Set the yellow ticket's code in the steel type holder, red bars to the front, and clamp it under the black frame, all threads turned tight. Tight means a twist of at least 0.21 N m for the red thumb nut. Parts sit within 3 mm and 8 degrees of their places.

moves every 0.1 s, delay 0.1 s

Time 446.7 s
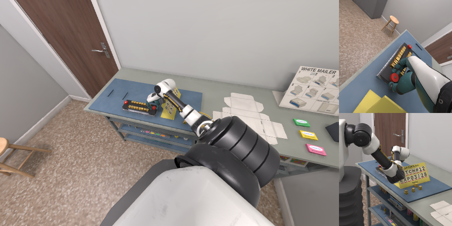C553 R472651381501600500400501501028t516526625i524568625m507569625r490540566l479539559e540610315 E454553

R499497500500443500500
R499498500500444500500
R499497499500450501500t499506499i500497500m500495500
R499497497499462500500t499506499i500499500
R501497497500476499500t500505500i500502500m500495500
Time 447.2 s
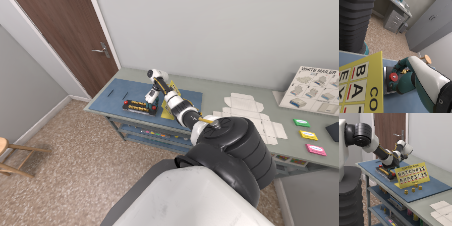C553 R472651381500600500436500424024t515528624i524567625m507566625r490540566l479539559e516598328 E454553

R501497497500488499500t500499500i499500500m499500500
R501498498500500500500t500506499i499497500m500498499r500500499
R501498498500510500500t500510497i499494499m500496498r500500497l500500497
R501498499500523500500t500507498i500497500m500498499
R501498498501538499500t500507498m500497499r500500497
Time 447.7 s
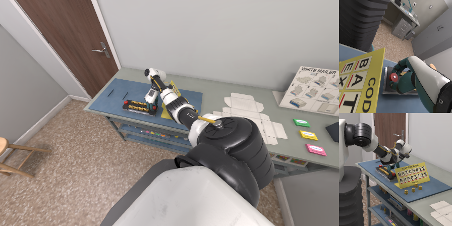C553 R472651381500600500441500419022t515529624i523566625m506565625r490540564l479539558e510594330 E454553

R501498498500550500500t501508498i500497499m500496498r500500497l501501498
R500498497500555500500t501509498i499495499m500495498r500500497l501501498
R500498498500556501500t502511497m500494498r500500497l501501498
R499498498500557501500t503513497i499494499m500493498r500500497l500500498
R499498498500558501500l500500498
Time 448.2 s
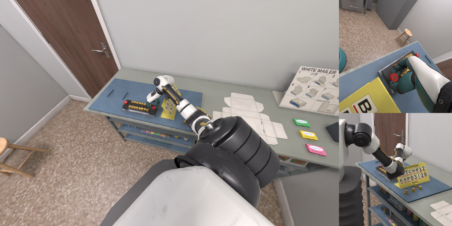C553 R472651381501600499401501488021t514530624i523566625m506565625r490540560l479540554e534607320 E454553

R499498498500557500500i499494498r500501497l500500498
R498498498501557500500l500501498
R498498498501558500500
R498498499501560500500
R498498499501561499500t503513496r499501499l500501499
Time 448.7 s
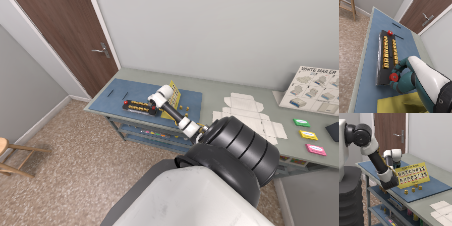C553 R472651381499600499432500574021t514530624i523566625m507565625r491541557l479541552e538618304 E454553

R498498499500562499500
R498498500500563499500
R499498500500563499500r500502499
R498498500501557498500
R498498500501543498500
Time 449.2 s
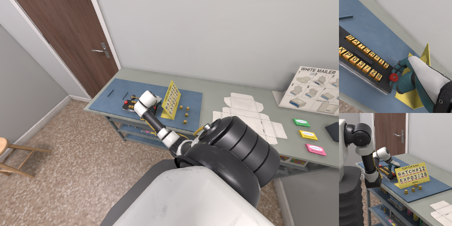C553 R472651381498600499517501599021t515529624i523566625m507564625r490542556l478542551e514622294 E454553

R499498500501526499500t502508498i500497499m500497499r499500500
Rt501501500i500499500m500499500r500499500
R499497500500504499500t501498500i500502500m500502500
Rt501498500i500503500m500503500
R499498499
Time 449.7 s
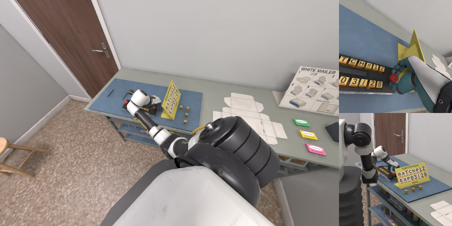C553 R472651381499600500556500583023t514527624i523566625m507565625r490542556l478542551e504619296 E454553

Ri500499500
hold
hold
R500498499500492500500
R500498499500482500500
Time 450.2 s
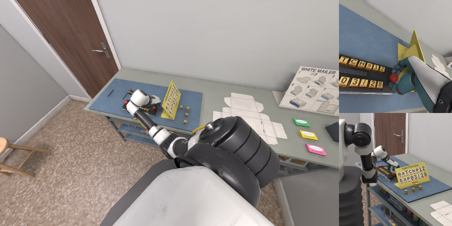C553 R472651381500600500556500583026t515526624i523566625m507567625r490542556l478542551e504618296 E454553

R501499499500464500500
R500499498500449501500
R501498498500440501500
R501497498500438500500t499500500
R500497499501439500500
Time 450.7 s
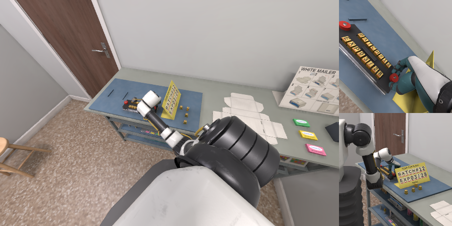C553 R472651381500600499488501599026t515526624i523566625m507567625r490542556l478542551e518622294 E454553

R499498499501439501500
R499498499500441501500
R499498498499442501500
R499497499499443501500
R500497499500443501500
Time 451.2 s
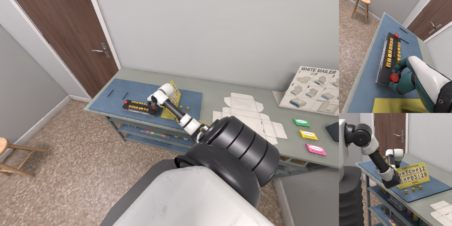C553 R471651381501600500411501546026t514526624i523566625m507567625r490542556l478542551e539616307 E454553

R500497500500443501500i500501500m500501500r500499502l500499501
R499498499499443501500
R499497500499443501500
R499497499500444500500r500500502l501500501
R499497499500447500500t501505500i500497501m500495500r500499509l501498508
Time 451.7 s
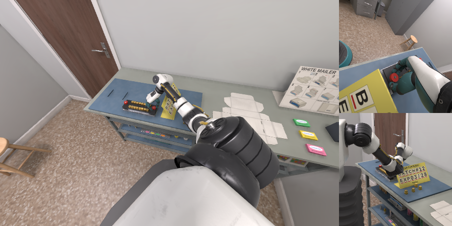C553 R472651381500600500410500456027t514526624i523567625m507568625r490541558l478541552e530605323 E454553

R499498498500457500500
R500497498500470500500t500505500i500496500m500495500
R501497498500484500500t500501500i500498500m500499500
R501498498500495499500t500507498i500495499m500498499r500500499
R501498498500507499500t500513496i499493498m499495498r500500497l500500498
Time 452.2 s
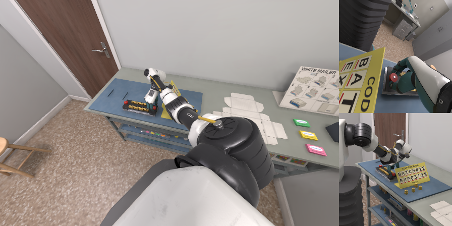C553 R472651381500600500446499416023t515527625i524566626m507565626r490540566l479539559e510594330 E454553

R501498498500517499500t501516495i499491497m499493497l501500497
R501498498501532500500r500500497
R501498498501545500500r500500497l501501497
R501498497500553500500i499491498r500500497
R500498497500556501500t504515496r500500497l500500498
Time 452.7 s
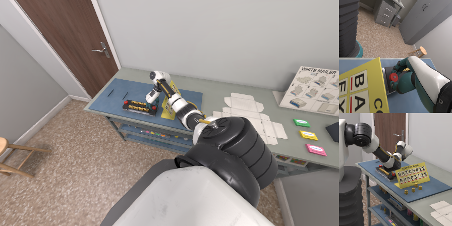C553 R472651381501600500419501441020t513529624i524565625m506563625r490540562l479539556e522602326 E454553

R500498497500557501500i498491498r500500497l500500498
R499498497500557501500
R499498497500558501500t505515496r500501497l500501498
R498498497500558500500
R498498498501558500500
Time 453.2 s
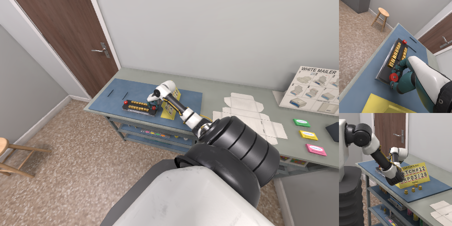C553 R472651381500600499407501538020t513529624i524565626m506564625r490541558l479540553e541612312 E454553

R498498498501558500500t506515496r499501499l500501499
R498498498501560500500
R498498498500561500500
R498498499500563499500r500502499l500501499
R498498499500563499500
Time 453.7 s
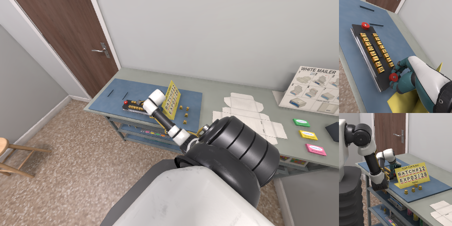C553 R472651381499600499478501598020t514529624i524565626m506564625r490542557l478541551e526622296 E454553

R497498499501561499500
R497498499501547499500
R498497499501532499500t504512497i499493498m500496499
R498498500500516499500t501504499i500498499m500498499
R498498500500507500500t500499500i500501500m500501500
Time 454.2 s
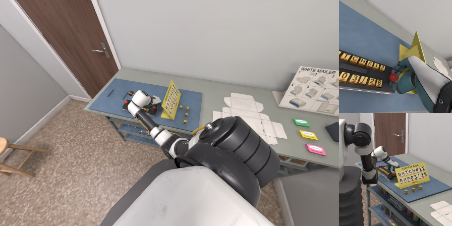C553 R472651381500600500553500585020t514529624i524565626m506564625r490543556l478542551e505619295 E454553

Rt500497500i500503500m500503500
Rt501497500i500504500m500504500
hold
hold
Rr500499502l500499501
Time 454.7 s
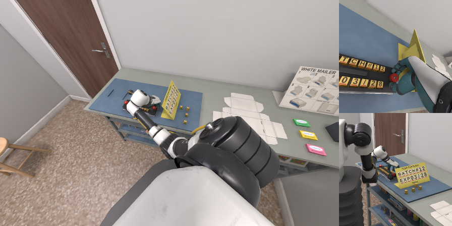C553 R472651381499600500556500583028t514525624i524569626m505568625r490543556l478542551e504618296 E454553

Rt501500500m501500500r500498506l501498505
Ri500499500r500499504l500498504
Rr500498506l501498504
Rr500499505l500499504
Rl501499504
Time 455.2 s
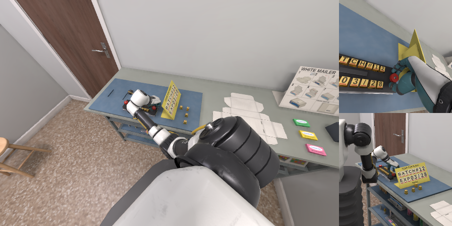C553 R472651381500600500556500583028t515525624i524568626m506568625r490541562l478539556e504618296 E454553

Rl500500503
R500498498500496500500r500500501
R500498498500488500500
R501498499500474500500
R501498499500458500500
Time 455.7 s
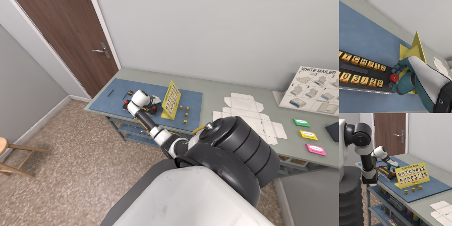C553 R472651381500600500547500588028t515525624i524568626m506568625r490540566l478539559e505619295 E454553

R501499499500446500500
R501498498501440500500
R500498499501439501500
R499498498500441501500
R499498499500442501500
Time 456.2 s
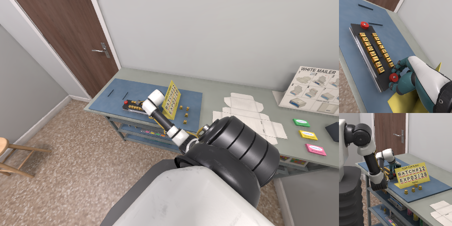C553 R472651381500600500461500592028t515525624i524568626m506568625r490540566l478539559e525622296 E454553

R499498498500443501500
R500497499500443501500
R500497499499443501500
R500497500499444501500
R499498500499444501500
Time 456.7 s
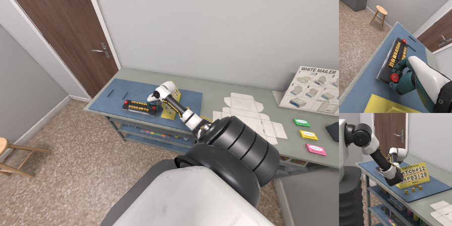C553 R472651381501600500403501522028t515525624i524568626m506568625r490540566l478539559e541613311 E454553

R499498500500443501500
R499498499500442500500
R499497499500443500500t500505500i500494500m500496500
R499497498500454500500m500495500
R500497498500468500500t500505500i500493499
